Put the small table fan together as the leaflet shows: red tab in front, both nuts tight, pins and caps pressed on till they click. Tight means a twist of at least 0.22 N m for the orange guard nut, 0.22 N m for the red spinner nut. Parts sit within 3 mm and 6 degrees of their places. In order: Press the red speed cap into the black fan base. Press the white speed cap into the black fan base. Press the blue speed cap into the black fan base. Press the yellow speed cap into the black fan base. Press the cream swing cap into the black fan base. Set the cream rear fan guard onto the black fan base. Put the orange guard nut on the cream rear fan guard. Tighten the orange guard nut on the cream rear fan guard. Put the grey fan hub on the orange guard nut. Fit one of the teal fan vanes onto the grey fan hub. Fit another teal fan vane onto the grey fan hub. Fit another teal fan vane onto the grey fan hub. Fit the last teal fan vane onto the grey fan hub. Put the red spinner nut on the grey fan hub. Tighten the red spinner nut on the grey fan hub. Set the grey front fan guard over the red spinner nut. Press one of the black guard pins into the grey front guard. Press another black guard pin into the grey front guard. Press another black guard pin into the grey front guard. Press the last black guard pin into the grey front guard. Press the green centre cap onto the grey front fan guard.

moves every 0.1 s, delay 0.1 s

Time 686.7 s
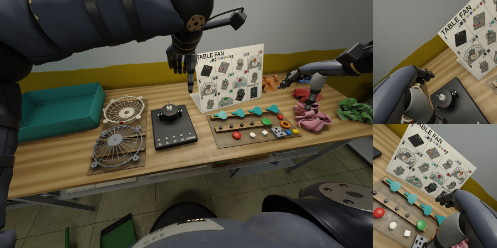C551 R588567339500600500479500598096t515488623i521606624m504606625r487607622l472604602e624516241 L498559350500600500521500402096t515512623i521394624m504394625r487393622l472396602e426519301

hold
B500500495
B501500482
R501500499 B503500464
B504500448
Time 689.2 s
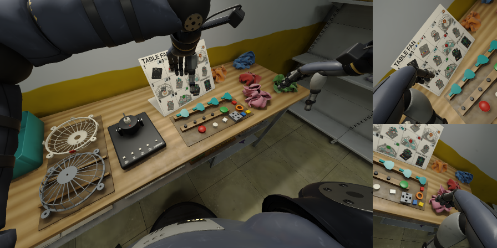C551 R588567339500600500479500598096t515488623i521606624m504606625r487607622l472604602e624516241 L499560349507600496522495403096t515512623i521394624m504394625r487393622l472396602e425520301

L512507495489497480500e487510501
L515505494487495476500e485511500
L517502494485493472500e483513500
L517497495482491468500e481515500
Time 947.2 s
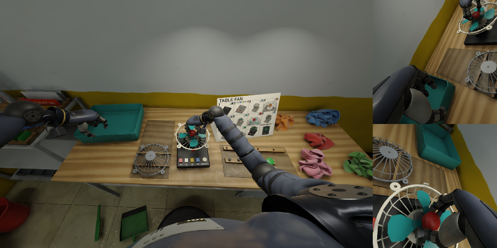C551 R507653363501600500417501556030t515524624i524569625m506568625r490543556l478542551e572625289 L400614337493600505442500418026t515481624i515424625m506456574r490460566l479461560e361563241

R501501499500552499500t502525493e467515478
R501501499500552499500t502524493m500489496e480505496
R500501499499551499500i498485496e492495514
R501501500499551499500e493489526
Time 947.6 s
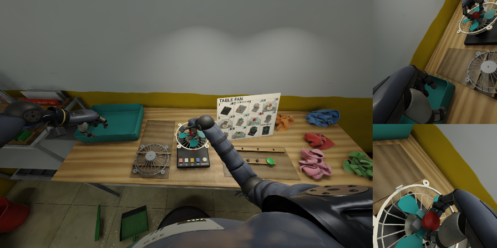C551 R508653363501600499487502599030t515524624i524569625m506568625r490543556l478542551e562629283 L400614337493600505442500418026t515481624i515424625m506456574r490460566l479461560e361563241

R501501500500551499500e482489527
R501501500500550499500
R501501500499543499500e460496509
R500501500499533500500t502524493i498487496m500491497
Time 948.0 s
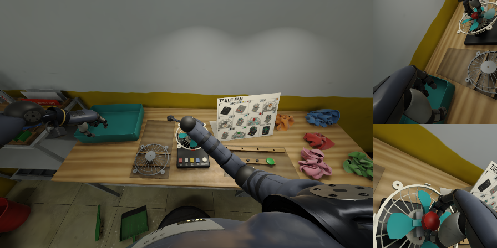C551 R508653362500600498556501583030t515523624i524569625m506568625r490543556l478542551e549627291 L400614337493600505442500418026t515481624i515424625m506456574r490460566l479461560e361563241

R501501500499519500500
Rt502521495i498488497m500492498
Rt502524493i498487496m500491497
Rt502525493
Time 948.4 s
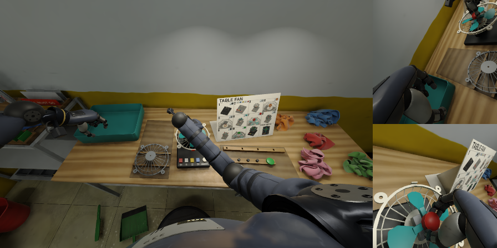C551 R508654362500600497574502567030t515523624i524568625m506567625r490543556l478542551e544626291 L400614337493600505442500418026t515481624i515424625m506456574r490460566l479461560e361563241

Rt502519495i498490497m500493497
R501500500t500506499i499497499m500498499
Rt500499500i500501500m500501500
Rt500498500i500502500m500502500
Rt500497500i500503500m500503500
Rt500496500i500504500m500505500
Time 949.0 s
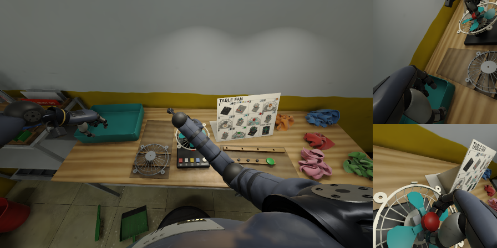C551 R508654362500600497574502567035t515520625i524570625m506569625r490543556l478542551e544626291 L400614337493600505442500418026t515481624i515424625m506456574r490460566l479461560e361563241

Rt500491499i500510500m500510500r500498504l501498502
Rt500494500i500508501l500499503
Rm500507501r500498507l500499504
Ri500502500l500499503
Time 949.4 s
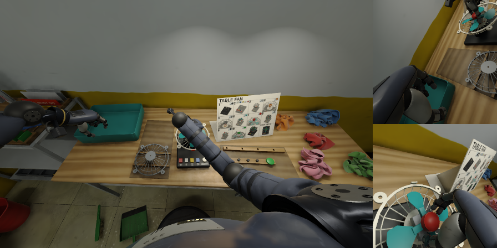C551 R508654362500600497574502567051t515513624i524579625m506578625r490541559l478541553e544626291 L400614337493600505442500418026t515481624i515424625m506456574r490460566l479461560e361563241

R500499500500498500500m500501500l501498504
R500498500500487500500t500501500r500500502
R500498500501473500500r500500502l501499503
R500499500501460500500r500500502e543502497
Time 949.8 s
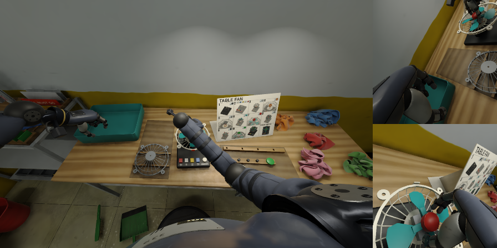C551 R508653363501600498560502580052t515513625i524580625m506580625r490540564l479539558e550626290 L400614337493600505442500418026t515481624i515424625m506456574r490460566l479461560e361563241

R500500499500451500500r500500502
R501500499499447501500l500500501
R500500499500446501500
R500499500500446501500
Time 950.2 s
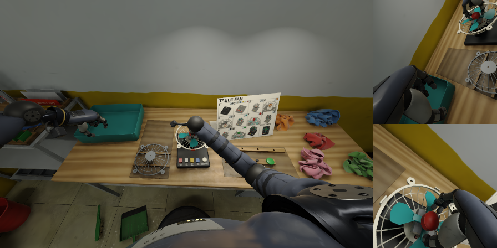C551 R507653362503600498489502599052t515513625i524580625m506580625r490540566l479539559e571624291 L400614337493600505442500418026t515481624i515424625m506456574r490460566l479461560e361563241

R499499499500446501500
R500499500500446502500
R501499501499446502500
R501499501499447501500
